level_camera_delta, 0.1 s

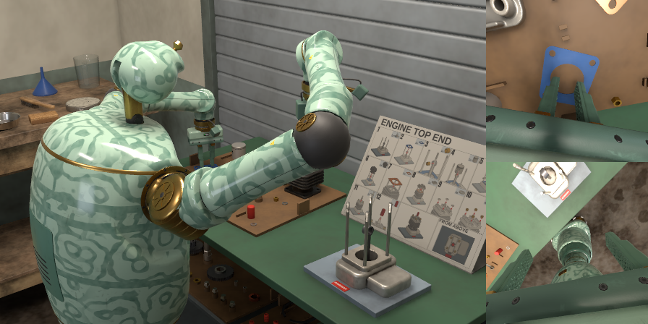R 143 488 1236, 0 100 0, 7 0 -100, 110. L -143 796 1951, 1 100 -1, -97 0 -24, 24. Base. Camera 833, -1 38 93, 100 3 0

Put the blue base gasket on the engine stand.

R500500500 L500505499501500499500
